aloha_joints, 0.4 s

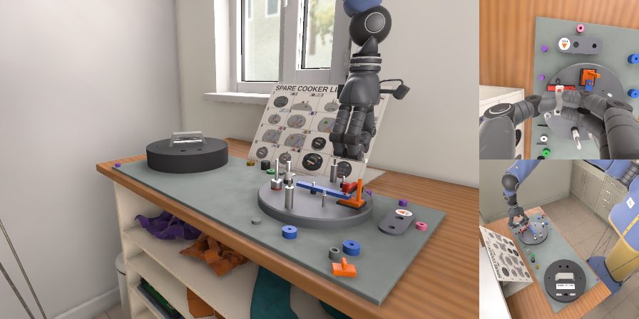R joints 113 31 -127 88 -67 21 -56, 862 -259 107, -3 -1 -100, -94 -35 3, 6, tips 0 -15 159, 15 13 160, -15 13 160. Torso joints 717. Base. Camera 362 -701 278, 43 86 -27, 89 -45 -1
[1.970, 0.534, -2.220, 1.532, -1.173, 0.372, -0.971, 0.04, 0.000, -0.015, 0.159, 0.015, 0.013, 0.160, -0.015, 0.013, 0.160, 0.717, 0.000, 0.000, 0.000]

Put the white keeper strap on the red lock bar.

[1.914, 0.544, -2.196, 1.526, -1.164, 0.318, -0.983, 0.00, 0.000, -0.011, 0.156, 0.015, 0.009, 0.158, -0.015, 0.009, 0.158, 0.717, 0.000, 0.000, 0.000]
